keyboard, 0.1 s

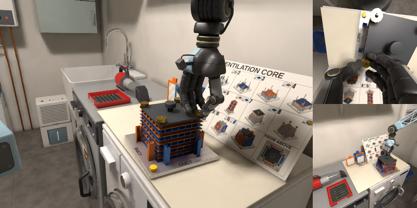R 137 225 564, 0 100 1, -54 0 84, 20, tips 0 -19 175, 30 15 176, 0 24 179, -30 13 176. Base. Camera 402, 1 36 93, 100 -3 0

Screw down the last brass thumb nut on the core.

> e10 x15 middle 0 -1 0
